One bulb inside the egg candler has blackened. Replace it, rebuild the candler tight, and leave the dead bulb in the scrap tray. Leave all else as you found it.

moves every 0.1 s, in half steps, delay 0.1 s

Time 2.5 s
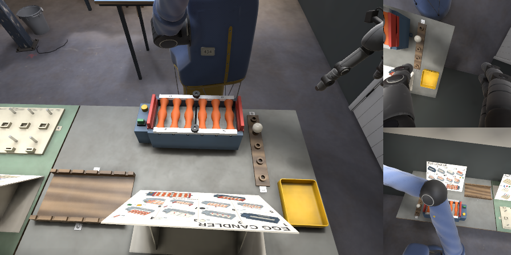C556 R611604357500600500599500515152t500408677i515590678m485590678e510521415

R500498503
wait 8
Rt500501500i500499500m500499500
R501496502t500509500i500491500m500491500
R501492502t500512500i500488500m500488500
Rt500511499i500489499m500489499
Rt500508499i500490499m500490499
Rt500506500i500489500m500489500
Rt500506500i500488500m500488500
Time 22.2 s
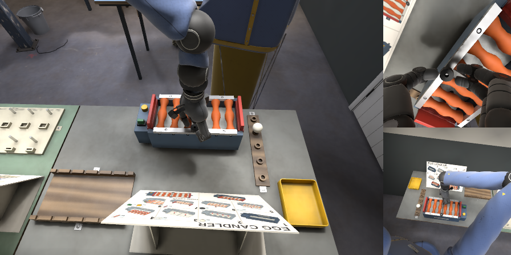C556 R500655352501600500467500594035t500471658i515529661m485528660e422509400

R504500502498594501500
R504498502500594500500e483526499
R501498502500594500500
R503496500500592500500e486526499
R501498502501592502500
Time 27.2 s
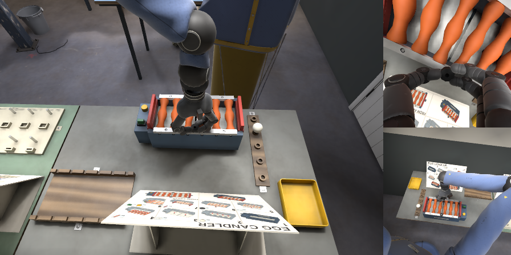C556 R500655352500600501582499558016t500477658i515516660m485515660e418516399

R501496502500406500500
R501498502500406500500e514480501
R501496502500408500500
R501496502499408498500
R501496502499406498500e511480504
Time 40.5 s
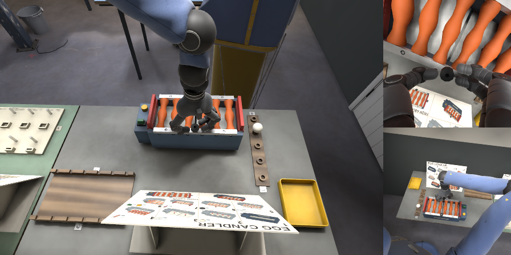C556 R500654352501600500600499504036t500470658i515528660m485528660e413525399

R503498503500592500500
R504498502500594500500e492522499
R503498500501594502500
R503498500501594502500
R504498502498594501500e492522499
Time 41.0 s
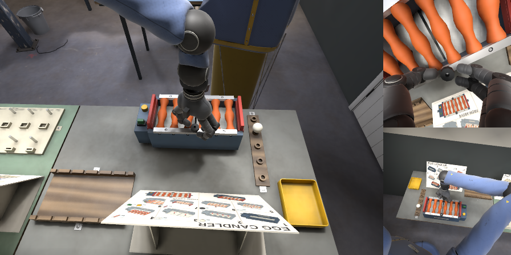C556 R500654352500600501565500424036t500470658i515528660m485528660e411531399

R501498502498594501500
R503496500500594500500e493516501
R503498500500582500500
R503498503500544500500
R503500503500512500500
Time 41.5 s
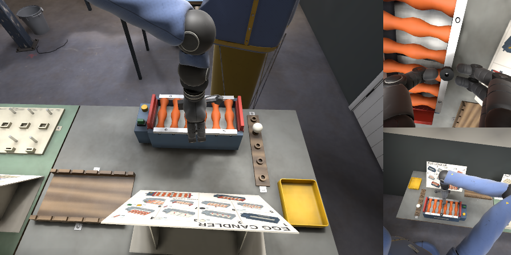C556 R500654352500600500497500400036t500470658i515528660m485528660e409535399

hold
hold
R503496500t500505500i500495500m500495500
hold
Ri500495500m500495500
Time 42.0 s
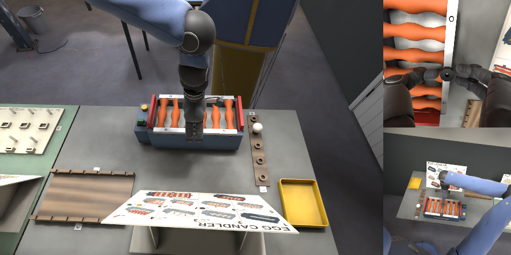C556 R500654352500600500497500400028t500474658i515524660m485524660e409535399

Rt500498500i500495500m500495500
Ri500495500m500495500
Ri500495500m500495500
Ri500495500m500495500
Ri500495500m500495500
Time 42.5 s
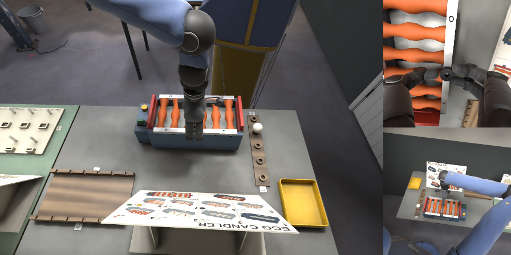C556 R500654352500600500497500400024t500472658i515518661m485519661e409535399

Rt500503500i500499499m500499499
Rt500507498i500496497m500496497
Rt500511496i500493496m500493496
Rt500512494i500491495m500491495
R503496503500488500500t500511495
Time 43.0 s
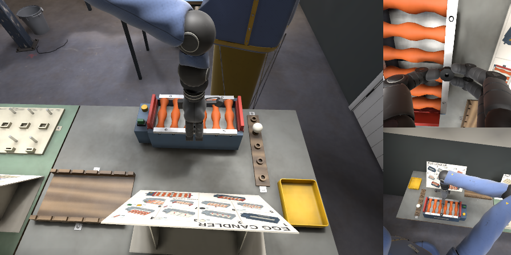C556 R500654352500600500498500400019t500476658i515517660m485517660e409535399

R501496502500452500500t500512495i500489495m500489495
R501496502500420500500e504486502
R501496502498410501500
R503496500498408501500e504484502
R503496500500406500500
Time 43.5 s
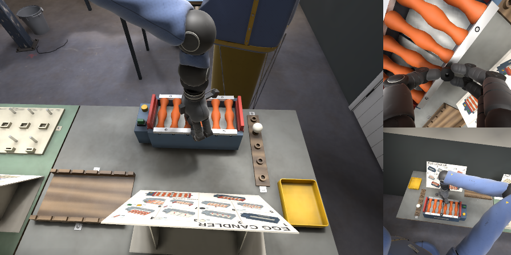C556 R500654352500600500561500421018t500476658i515517660m485517660e411531399

R501496502500406500500e507482502
R501498502500406500500
R503498503500406500500e503484503
R501496502500406500500
R501496502500406500500e507482502
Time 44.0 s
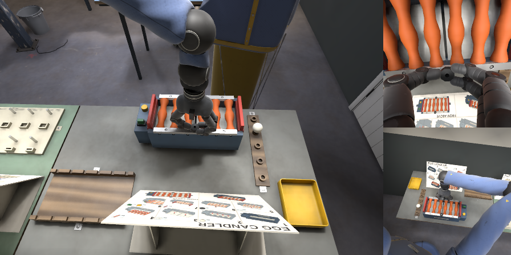C556 R500654352500600500600500499018t500476658i515517660m485517660e413526399

R501498502500408500500
R501498502500408500500e507484502
R501496502500406500500
R501498502500406500500e507484502
R501498502500408500500
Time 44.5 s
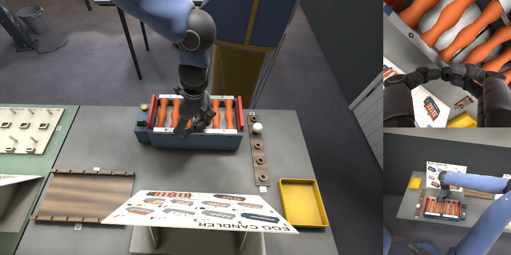C556 R500654352500600500556500583018t500476658i515517660m485517660e415520399

R501496502500408500500e510480502
R501498502500406500500
R503498500500406500500e511480501
R501496502500406500500
R501496502499406498500
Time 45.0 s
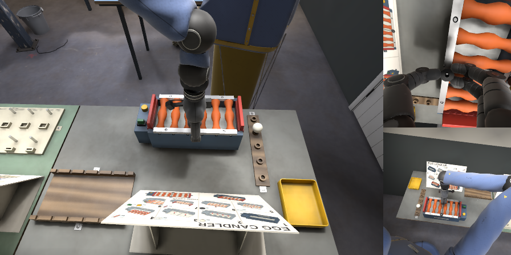C556 R500654352500600500469500595018t500476658i515517660m485517660e419514400

R501498502499408498500e508480503
R501498502500408500500
R503496500500406500500
R503498500500406500500e513482502
R501498502500406500500
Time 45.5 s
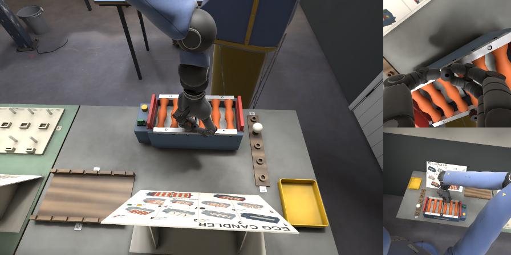C556 R500654352500600500410500544018t500476658i515516660m485517660e423508400

R501496502500408500500e513480502
R501498502500408500500
R501498502500406500500e515478503
R501496502499408498500
R501498502500440500500
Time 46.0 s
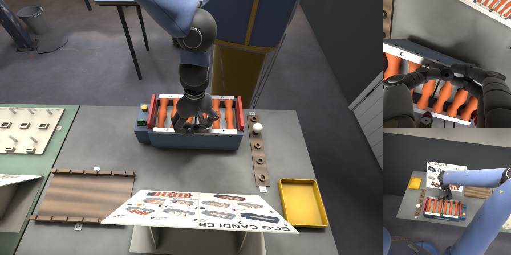C556 R500654352500600500409500457018t500476658i515516660m485517660e428501401

R501498502500478500500
R503498500500496500500
hold
Rt500510495i500491496m500491496
Rt500504498i500496499m500496499
R503498503500502500500t500499500i500501500m500501500e483518499
